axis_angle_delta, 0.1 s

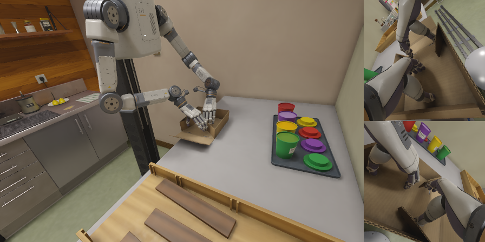R 343 -60 35, 5 -2 -100, 98 -20 5, 96, tips 16 -8 123, 21 106 124, 4 106 125, -13 107 121, -28 103 103. L 383 44 16, 1 0 -100, -2 100 0, 78, tips 16 0 125, 21 -93 125, 4 -93 124, -13 -94 121, -27 -94 107. Base. Camera 609 -816 512, -37 80 -48, 93 36 -13

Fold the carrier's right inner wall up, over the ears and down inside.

right position: 1.0 -3.6 0.9; rotation: 0.42 0.50 0.76 0.4; thumb: -0.1 -0.2 0.0; index: 0.0 0.0 0.0; middle: 0.0 0.0 0.0; little: 0.0 0.1 -0.1
left position: -0.2 0.7 -2.0; rotation: 0.74 0.63 -0.22 0.8; gripper: 7.6; thumb: -0.2 -0.1 0.0; index: 0.0 0.1 0.0; middle: -0.1 0.1 0.1; little: 0.0 -0.1 0.0
base: 0.0 0.0 0.0
